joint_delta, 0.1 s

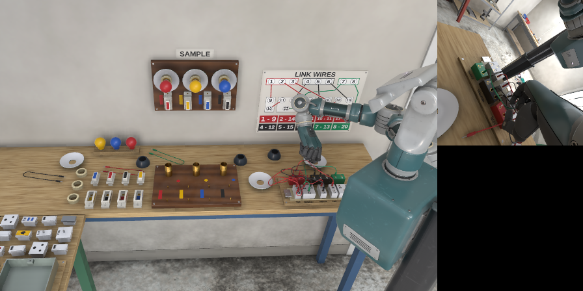R joints 67 51 -74 81 -68 110 40, 452 -232 951, -4 24 -97, -98 17 8, 5, tips 18 33 106, 18 61 108, 6 43 74, -10 40 66, -21 39 59. Torso joints 753. Base. Camera -188 763 1916, 59 -51 -63, -63 -78 3

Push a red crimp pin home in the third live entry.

R559426386395484517324501t500500500i500500500m500500501r500500500l500500500 T499 B500500500
